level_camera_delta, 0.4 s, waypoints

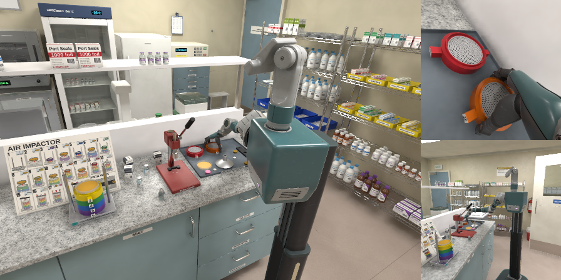R 61 768 1410, 2 100 -2, -82 2 57, 96, tips 14 -2 125, 30 110 119, 5 116 116, -20 111 116, -31 122 88. Base. Camera 789, 2 45 89, 100 -5 0

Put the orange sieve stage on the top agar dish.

R495448477500490500488t499512502i500497500m500496501r499494502l501500500 B500500500
